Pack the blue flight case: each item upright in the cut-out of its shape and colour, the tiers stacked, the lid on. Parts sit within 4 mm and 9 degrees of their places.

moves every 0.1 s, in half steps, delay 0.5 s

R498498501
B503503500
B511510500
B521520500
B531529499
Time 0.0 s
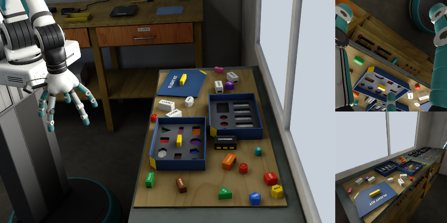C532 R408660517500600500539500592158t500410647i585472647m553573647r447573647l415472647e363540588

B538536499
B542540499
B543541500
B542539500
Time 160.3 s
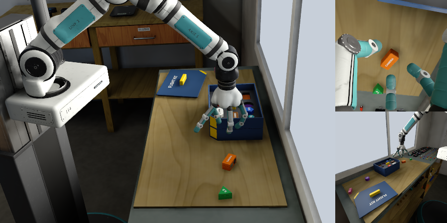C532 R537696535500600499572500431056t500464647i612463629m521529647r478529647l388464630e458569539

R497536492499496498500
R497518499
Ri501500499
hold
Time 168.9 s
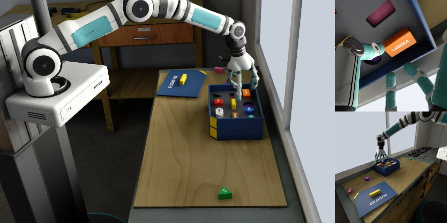C532 R564695605519598499598481492044t500470647i610464632m518524647r482524647l392465634e465590572

R469498399501504504500
R469498399501506504500
R471498400499506504500
R471500400499504504500
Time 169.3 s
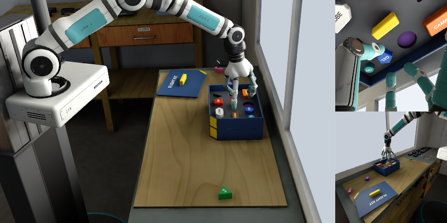C532 R557693584515599498598485489044t500470647i613463629m518524647r482524647l388464629e462579562

R469502401500504506500
R469504399499506504500
R469506399499506504500
R469508401501504504500
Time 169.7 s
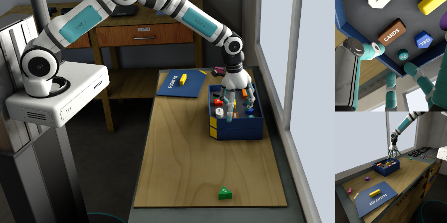C532 R551693562513599499598487485044t500470647i613463629m518524647r482524647l387463629e460572552

R469510401501504504500
R471512400499506504500
R469514401500506506500
R469518401
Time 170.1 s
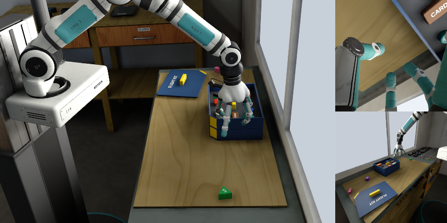C532 R545695540509600498598491482044t500470647i613463629m518524647r482524647l387463629e458569542

R470522403501504504500
R470526404501506504500
R470532404499506504500
R472536408499504504500
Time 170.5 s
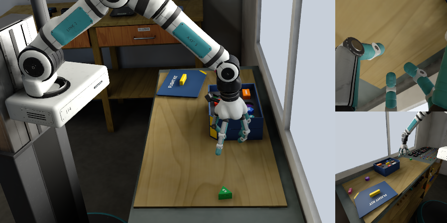C532 R538698518505600499597495478044t500470647i613463629m518524647r482524647l387463629e458569531

R476542422
R482546439501502502500
R487542462
R492532482498502501500
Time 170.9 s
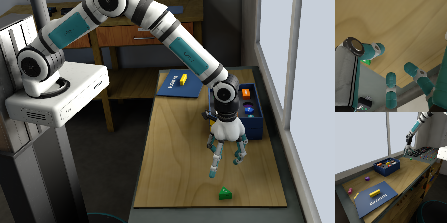C532 R532704497502600500597498474044t500470647i613463629m518524647r482524647l387463629e458573520

R496516495
hold
hold
R498510501t500502500m499498500r501499500
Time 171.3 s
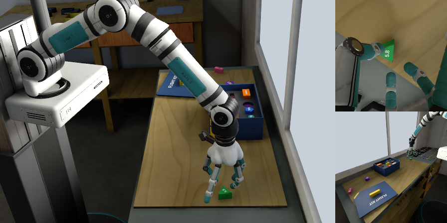C532 R529714484500600501596500473044t500470647i613463629m518524647r482524647l387463629e460581512

R496520501t500505500m497495500r503496500
R496522501t500505500
R498516501t500505500m496495500r503496500
R498510501t500505500m496495500r503496500
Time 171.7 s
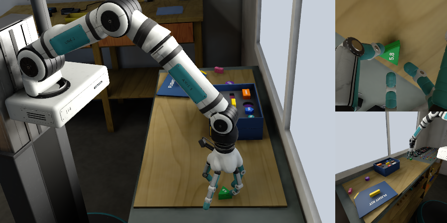C532 R528716483500600500596500473044t500470647i613463629m518524647r482524647l387463629e460582512

Rt500505500m496495500r503496500
Rt500505500m496495500r503496500
Rt500505500m496495500r503496500
Rt500501499m499498499r501499499
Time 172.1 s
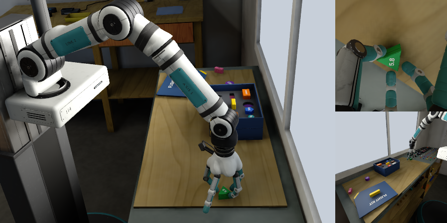C532 R528720483500600500596500473035t500475647i613463629m515520647r485521647l387463629e462585511

R497498499t500506496i499500501m496495496r503496497l502501502
Rt500512493i496501504m493491493r506492494l505502504
Rt500515492i494502505m491489493r508490494l506502505
Ri493502506l506502505
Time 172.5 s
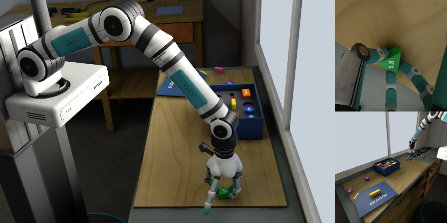C532 R528721484500600500596500473025t500480648i613463629m512516648r487518647l387463629e462585511

R498494501i494502505m491489493l506502505
R498478501i494502505l506502505
R498460507i494502505l506502504
R500444525501498502500i495502504l506502504
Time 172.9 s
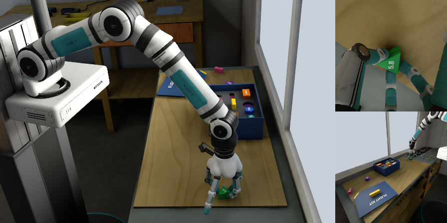C532 R528721483500600500596500473023t500481646i610464632m511515647r488516646l391465633e462585511

R501436548503496501500i497501502l506502504
R504436570503494503500l507502504
R504442589501494504500l507502504
R506450599501492504500
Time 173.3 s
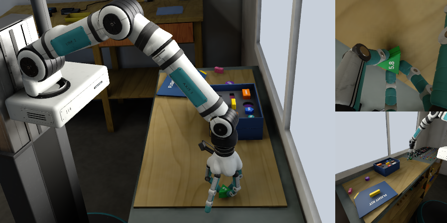C532 R528717484500600500596500473022t500482646i603467638m512515647r488516646l398467638e460582512

R505458604502490506500r508492494l504502502
R505466604504490505500
R506470606504492505500
R506472606504492505500m490489492l502500501
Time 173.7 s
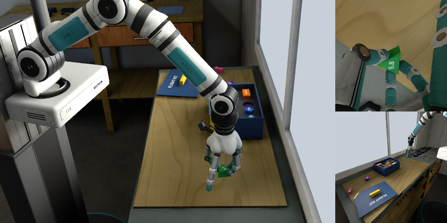C532 R529704499498600501597502476022t500482646i597468642m512515647r488516646l406469643e458573521

R506476608501490504500
R506480608501490504500
R505482610504492505500
R504486608504492505500r508493495
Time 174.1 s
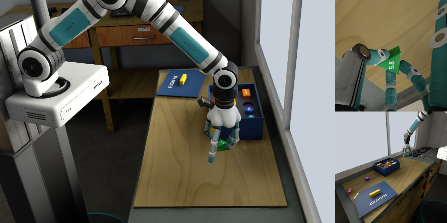C532 R531696522494600502598506483022t500482646i597469642m512515647r488516646l409471644e457568532

R504488608501490504500
R507490609501490504500
R507490609502490506500
R504492608504492505500
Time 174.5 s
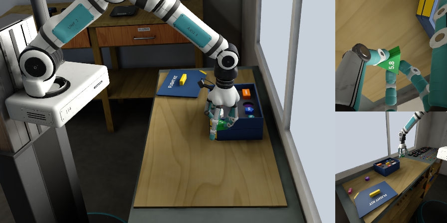C532 R532692546491600502599509490022t500482646i597469642m512515647r488516646l411471645e457567543

R504496608503492503500
R505500610501490504500
R507504609502490506500
R507510609502492506500
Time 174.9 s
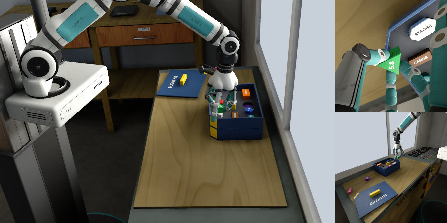C532 R534690570487599502599513497022t500482646i597469642m512515647r488516646l411471645e459571554

R506516606501492504500
R503526592501492504500
R502532575503494503500
R501532548503496501500t500512494m489489492r509494496
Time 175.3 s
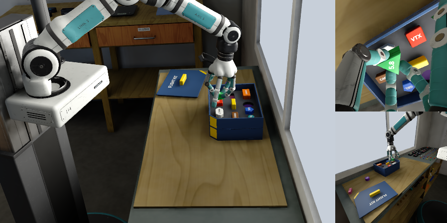C532 R536690594483599502598517504022t500482646i597469642m512515647r488516646l411471645e461579566

R500528525
R497516509
hold
hold
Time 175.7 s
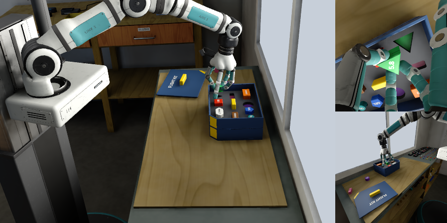C532 R537696615479598501597521510022t500482646i597469642m512515647r488516646l411471645e464593576

Rr509493494
hold
R497500499499502498500
R496506499501508496500
